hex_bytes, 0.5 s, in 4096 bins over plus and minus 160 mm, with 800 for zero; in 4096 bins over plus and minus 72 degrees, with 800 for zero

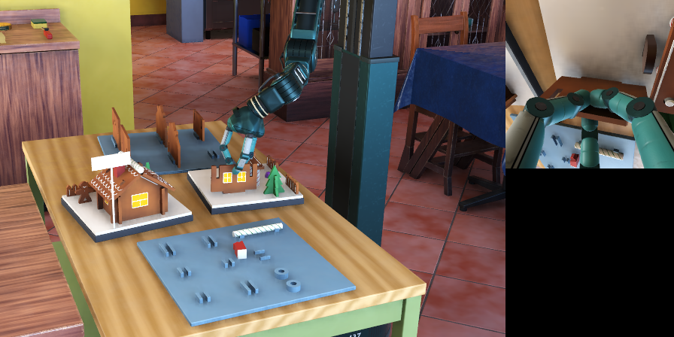R -32 695 1798, -26 94 -23, 95 21 -24, 3, tips 0 -7 152, 7 4 152, -14 8 152. Base. Camera 783, 1 36 93, 100 -2 0

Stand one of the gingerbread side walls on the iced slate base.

7BA8038507F98807E8FFF800800800800800800800800800800800800
